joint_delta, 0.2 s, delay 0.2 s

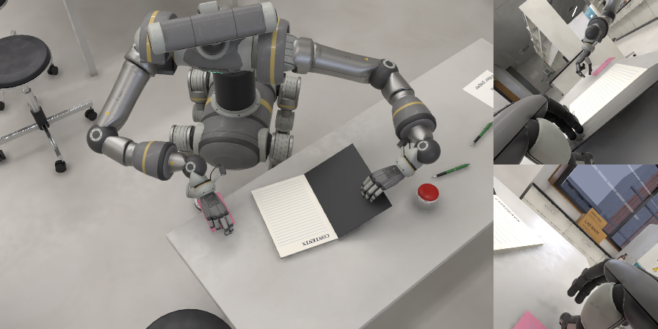R joints 104 26 -84 110 12 -53 62, 715 90 29, 32 23 -92, 74 54 39, 20, tips 13 25 103, 20 58 105, 5 58 104, -8 34 54, -18 33 49. L joints 9 70 37 84 132 -79 -84, 567 498 73, 18 -31 -93, -47 80 -36, 24, tips 13 -21 105, 18 -58 105, 4 -58 105, -11 -59 102, -23 -60 92. Torso joints 65. Camera 1526 327 1405, -60 -12 -79, -15 99 -4

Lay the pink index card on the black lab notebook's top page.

R400612511658306501569503t499496501i501499500m500500501r500500501l500500501 L499500501500499500501499t500500500i500500500m500500500r500500500l500500500
